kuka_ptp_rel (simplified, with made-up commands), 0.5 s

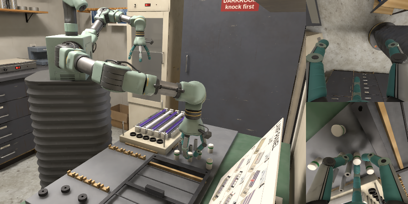R joints 83 56 -96 62 -116 93 -14, 541 -510 897, 0 0 -100, -99 15 0, 26, tips 0 -21 147, 18 11 146, -18 10 147. L joints -21 126 25 112 -87 93 -84, 393 376 1141, 0 0 -100, 0 -100 0, 142, tips 0 82 147, 71 -41 147, -71 -41 147. Torso joints 400. Base. Camera 309 -1301 1359, 10 95 -30, 99 -10 2

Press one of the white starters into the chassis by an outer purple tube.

R: GRIP(2.0)
R: SET_thumb({thumb_x 0.0, thumb_y 9.8, thumb_z -4.5})
R: SET_index({index_x -12.7, index_y -6.8, index_z -6.9})
R: SET_middle({middle_x 12.1, middle_y -7.0, middle_z -6.4})
